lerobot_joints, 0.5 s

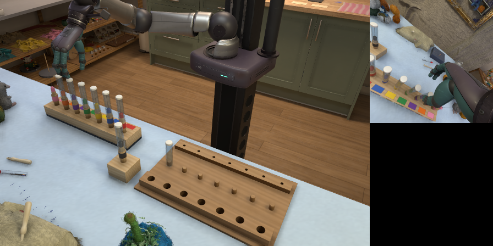R joints 68 92 119 86 -99 80 6, 602 -207 228, 2 0 -100, 99 16 2, 53, tips 15 12 124, 24 81 126, 6 81 125, -10 40 66, -21 40 59. Torso joints 765. Base. Camera 1062 639 666, -63 -52 -58, -64 77 1
{"j1.pos": 68.3, "j2.pos": 92.0, "j3.pos": 118.6, "j4.pos": 86.1, "j5.pos": -98.9, "j6.pos": 80.1, "j7.pos": 6.1, "grip.pos": 56, "thumb_x.pos": 14.7, "thumb_y.pos": 12.4, "thumb_z.pos": 124.4, "index_x.pos": 24.1, "index_y.pos": 80.8, "index_z.pos": 125.5, "middle_x.pos": 6.2, "middle_y.pos": 80.7, "middle_z.pos": 125.4, "ring_x.pos": -10.0, "ring_y.pos": 40.3, "ring_z.pos": 65.8, "little_x.pos": -21.4, "little_y.pos": 39.7, "little_z.pos": 58.6, "t1.pos": 764.6, "forward.pos": 0.0, "left.pos": 0.0, "turn_left.pos": 0.0}

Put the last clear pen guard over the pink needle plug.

{"j1.pos": 61.3, "j2.pos": 89.7, "j3.pos": 115.1, "j4.pos": 100.1, "j5.pos": -103.4, "j6.pos": 81.4, "j7.pos": 28.0, "grip.pos": 56, "thumb_x.pos": 14.8, "thumb_y.pos": 13.1, "thumb_z.pos": 123.9, "index_x.pos": 24.4, "index_y.pos": 81.1, "index_z.pos": 125.1, "middle_x.pos": 6.1, "middle_y.pos": 80.8, "middle_z.pos": 125.0, "ring_x.pos": -10.0, "ring_y.pos": 40.4, "ring_z.pos": 65.9, "little_x.pos": -21.3, "little_y.pos": 38.7, "little_z.pos": 59.8, "t1.pos": 761.7, "forward.pos": 0.1, "left.pos": 0.2, "turn_left.pos": 0.0}
